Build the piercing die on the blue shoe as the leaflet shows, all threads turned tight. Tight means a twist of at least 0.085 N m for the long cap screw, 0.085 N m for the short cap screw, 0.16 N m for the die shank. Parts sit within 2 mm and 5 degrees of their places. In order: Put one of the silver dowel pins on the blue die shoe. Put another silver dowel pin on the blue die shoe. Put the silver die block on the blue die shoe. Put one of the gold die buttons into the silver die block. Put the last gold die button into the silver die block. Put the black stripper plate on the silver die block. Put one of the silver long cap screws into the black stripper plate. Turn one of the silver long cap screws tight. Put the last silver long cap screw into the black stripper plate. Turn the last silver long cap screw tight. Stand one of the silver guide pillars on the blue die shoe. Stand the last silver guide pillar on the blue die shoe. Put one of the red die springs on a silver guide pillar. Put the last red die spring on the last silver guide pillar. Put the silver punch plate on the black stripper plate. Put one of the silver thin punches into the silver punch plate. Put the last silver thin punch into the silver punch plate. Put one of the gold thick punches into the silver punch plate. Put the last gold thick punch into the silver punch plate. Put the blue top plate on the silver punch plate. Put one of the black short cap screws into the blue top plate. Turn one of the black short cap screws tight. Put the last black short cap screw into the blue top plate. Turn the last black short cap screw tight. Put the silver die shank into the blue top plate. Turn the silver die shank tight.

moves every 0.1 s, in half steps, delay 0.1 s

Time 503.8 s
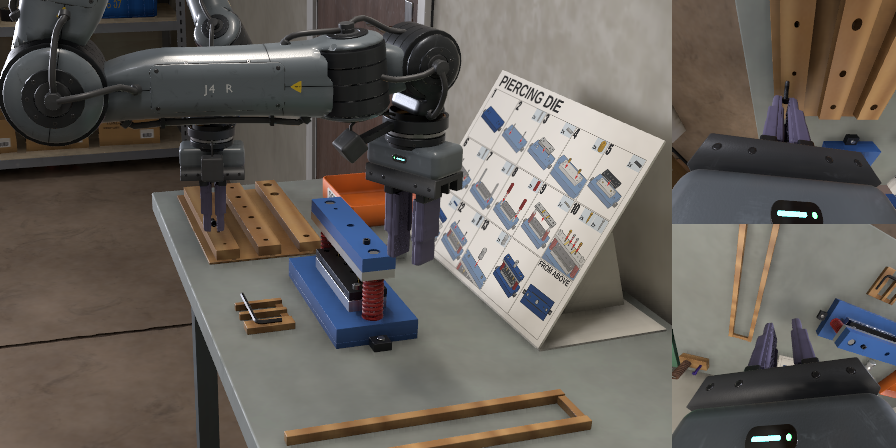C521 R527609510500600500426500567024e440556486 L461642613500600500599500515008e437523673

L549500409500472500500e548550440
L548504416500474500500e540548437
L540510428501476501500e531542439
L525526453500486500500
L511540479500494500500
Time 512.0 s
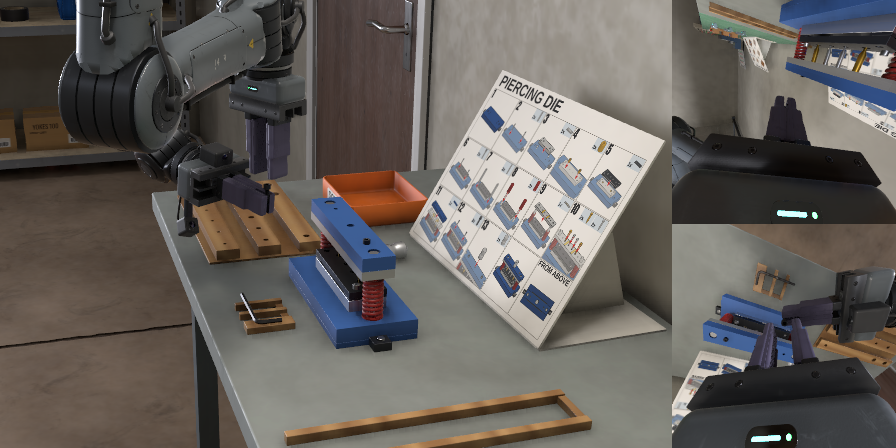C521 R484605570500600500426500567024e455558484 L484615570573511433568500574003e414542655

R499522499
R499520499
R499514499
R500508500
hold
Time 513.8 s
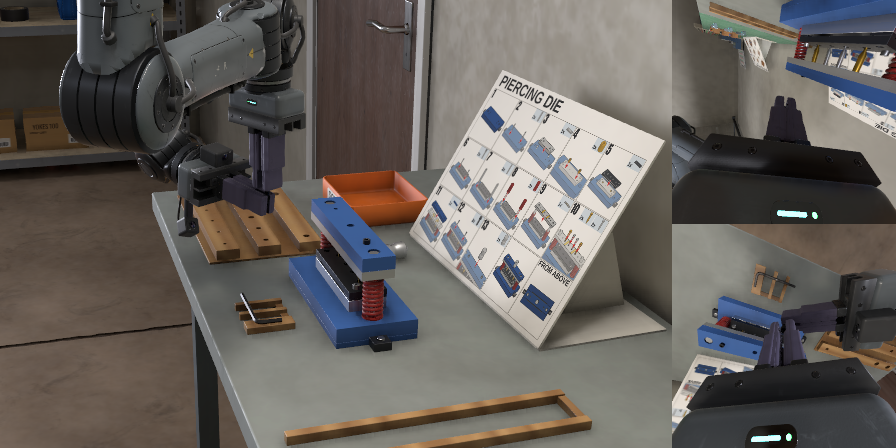C521 R483609570500600500426500567009e456558484 L484615570573511433568500573010e414542655

hold
hold
L497500503
L493498507
L487498512
L481496518
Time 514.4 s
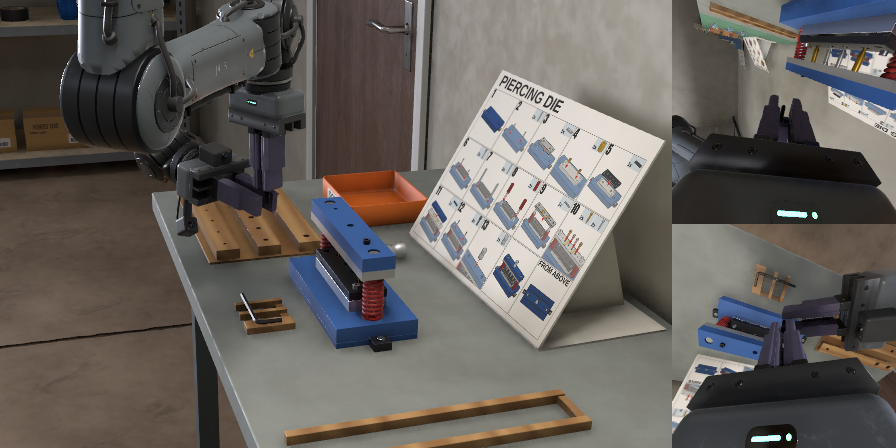C521 R483609570500600500426500567009e456558484 L483615570573511433568500573017e413542655

L475496523
L469496528
R501500501500492500500 L479498536505492506512
R506500503500478500500 L498502551515482519500
R511500509500458500500 L515506570524472532519
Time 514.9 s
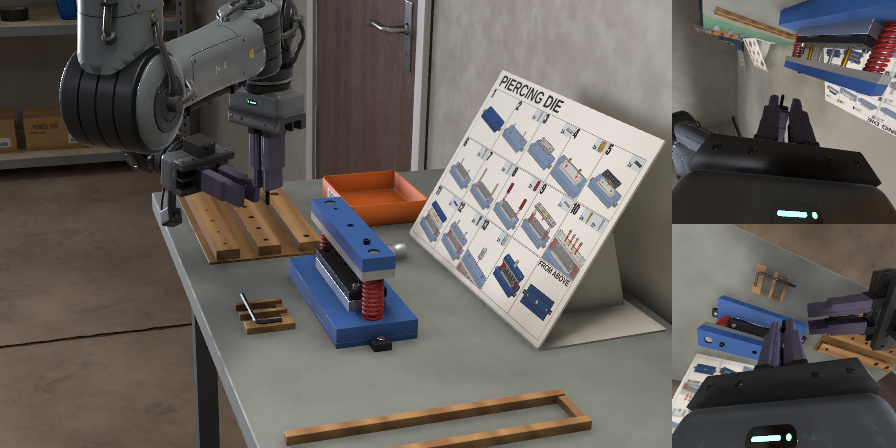C521 R483609570500600500425500566009e456558484 L477614577574514435566500575017e409538659

R516500515500438500500 L522506589529462544500e488446549
R514500512500446500500 L514504574524468538500
R507500505500474500500 L506502536512484519500
Re512502495
Re519502488
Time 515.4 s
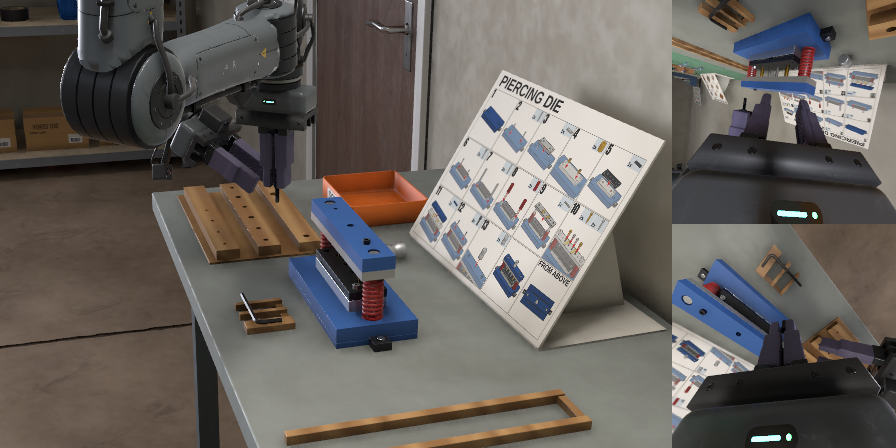C521 R486609572500600500405500531009e455558488 L481615595579547460545500589036e406527669

R500500500500500500500e519500491
R500500500e519500494
Re520500495 L500500500
Re520500498
R501500501500494500500 L502500509501498504504
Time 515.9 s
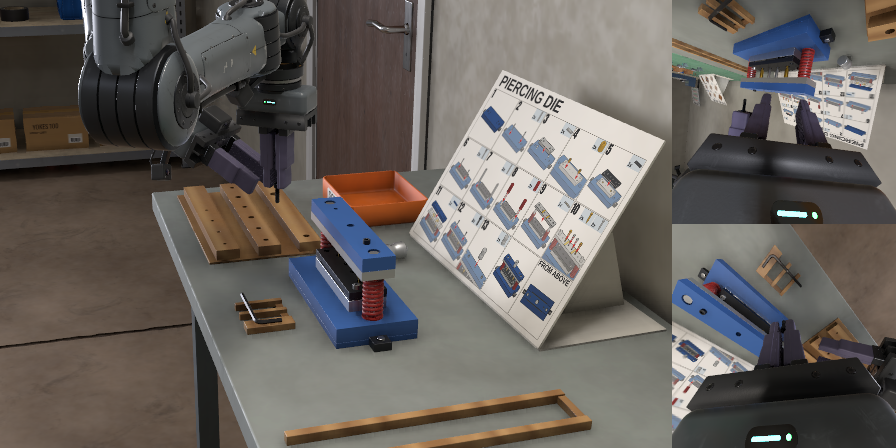C521 R486609572500600500405500531009e460558486 L480616594579547460545500589036e406527669

R511500509500458500500e505500512 L508504544510482526500
R521500516500420500500 L513506583519464548500
R526500520500404500500 L514506601517456557500
R523500519500402500500 L511506598513458559500
R521500516500416500500 L508504582508464553500
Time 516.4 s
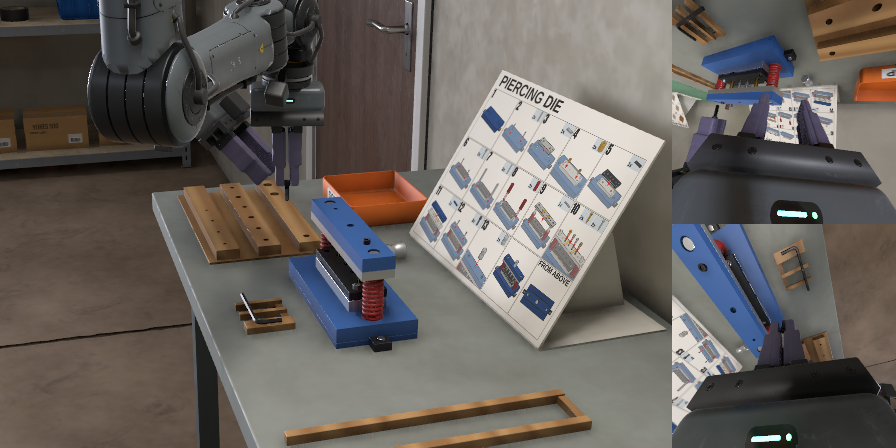C521 R491610575500600500404500472009e460558491 L483617612564576486520501598040e408518676

R518500514500432500500 L506500568505470544500e537466526
R515500511500438500500 L503500560502472541500
R516500512500436500500 L505500558500474538500
R518500514501432501500 L503500557497474538500
R518500514501428501500 L502500555495474539500
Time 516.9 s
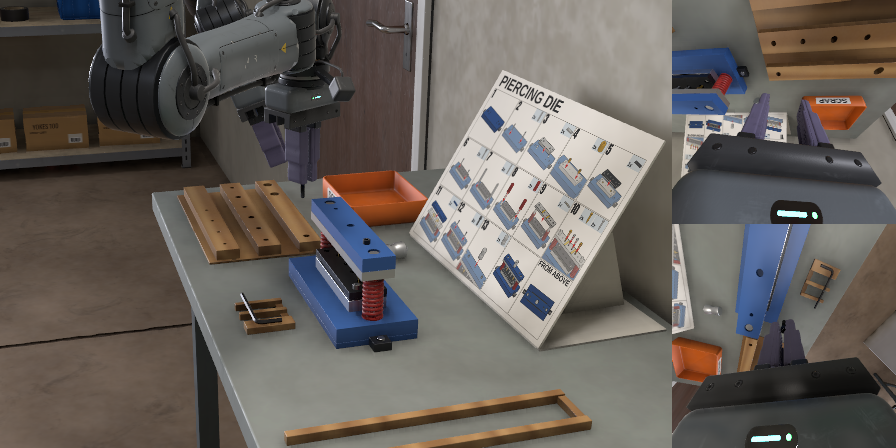C521 R495610579500600500437500423009e460558496 L485617628534594501494501600040e415513680

R521502514500418500500 L503500551494474538500
R525500518501408499500 L501498545494476535500
R525500521500402500500 L500498535495482527500
R525502518500402500500 L499500523495488518500
R523500517500408500500 L497502508497494511500
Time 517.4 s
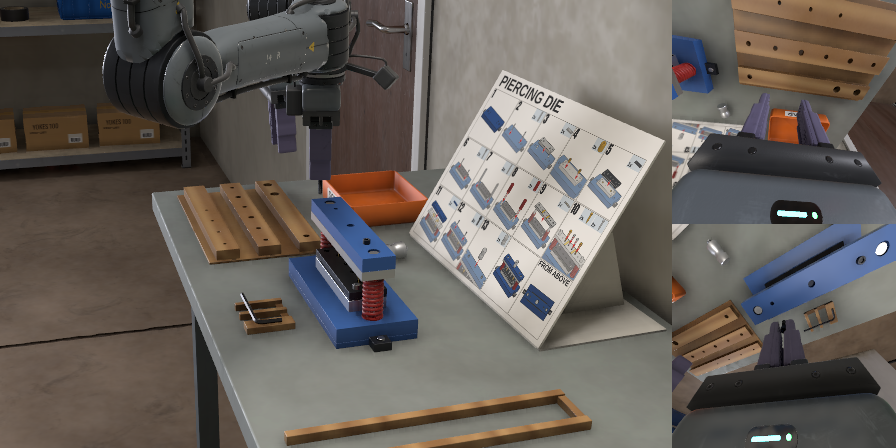C521 R502610584500600500522500403009e464556506 L485616642503600501472500596040e427516679

R519500515500418500500e515496522
R515508511500438500500e514498509 L500500500
R507516507501460501500e515498502
R506520503500480500500 L500500500
R503520500500492500500
